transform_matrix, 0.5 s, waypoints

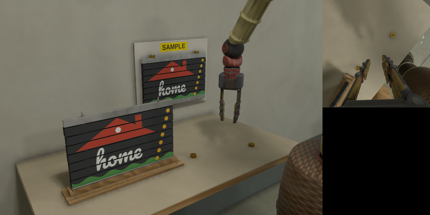R 484 -239 159, 1 1 -100, -97 -26 -1, 40. Base. Camera 20 820 538, 59 -76 -29, -80 -61 -2
matrix: 0.259 -0.966 0.008 0.484 -0.966 -0.259 0.009 -0.239 -0.006 -0.010 -1.000 0.159; gripper: 0.040
base: 0.000 0.000 0.000

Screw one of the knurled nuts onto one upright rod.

matrix: 0.480 -0.877 0.006 0.418 -0.877 -0.480 -0.001 -0.354 0.004 -0.005 -1.000 0.073
